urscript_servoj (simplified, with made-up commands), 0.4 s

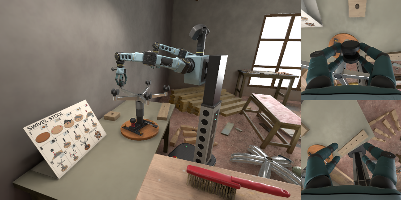R joints 104 2 -81 54 -84 105 -24, 535 4 470, 0 0 -100, -22 -98 0, 58, tips 19 -37 131, 19 37 131, -19 37 131, -19 -36 131. L joints 119 64 -122 70 -77 90 -67, 504 492 376, -2 0 -100, 36 -93 -1, 36, tips 19 25 130, 19 -27 131, -19 -25 130, -19 25 130. Torso joints 732. Base. Camera -491 1272 670, 61 -72 -34, -75 -66 2
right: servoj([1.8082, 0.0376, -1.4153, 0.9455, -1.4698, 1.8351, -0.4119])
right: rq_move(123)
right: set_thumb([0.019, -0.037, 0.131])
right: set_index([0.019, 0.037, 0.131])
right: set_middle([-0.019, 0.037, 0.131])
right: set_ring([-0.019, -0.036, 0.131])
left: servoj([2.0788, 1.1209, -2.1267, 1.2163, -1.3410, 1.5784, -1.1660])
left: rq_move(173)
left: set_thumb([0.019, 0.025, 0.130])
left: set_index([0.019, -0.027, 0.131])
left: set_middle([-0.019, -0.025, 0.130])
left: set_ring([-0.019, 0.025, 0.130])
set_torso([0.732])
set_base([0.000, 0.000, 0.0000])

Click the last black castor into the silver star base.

right: servoj([1.8080, 0.0370, -1.4156, 0.9443, -1.4700, 1.8348, -0.4126])
right: rq_move(124)
right: set_middle([-0.019, 0.038, 0.131])
right: set_ring([-0.019, -0.037, 0.131])
left: servoj([2.0744, 1.1136, -2.1259, 1.2020, -1.3322, 1.5861, -1.1718])
left: rq_move(140)
left: set_thumb([0.019, 0.034, 0.130])
left: set_index([0.019, -0.036, 0.131])
left: set_middle([-0.019, -0.034, 0.131])
left: set_ring([-0.019, 0.034, 0.131])
